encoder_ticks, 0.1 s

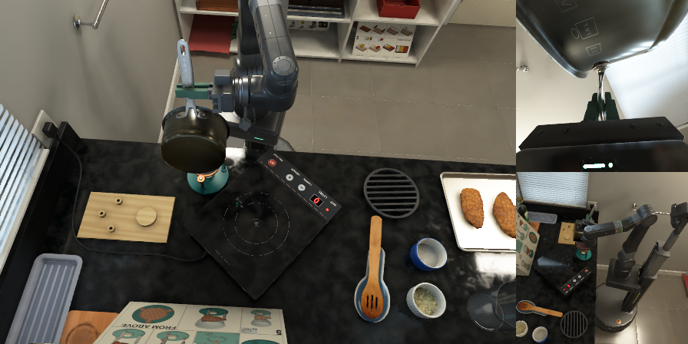R joints -25 4 96 92 -100 119, 402 -80 408, 25 -97 0, 91 24 33, 11. Torso joints 478. Base. Camera 868 199 1010, -45 -9 -89, -24 97 3
1763,2093,3136,3091,907,3403,11,478,0,0,2048

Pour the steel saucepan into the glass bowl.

1772,2138,3085,3087,916,3319,0,479,0,0,2048
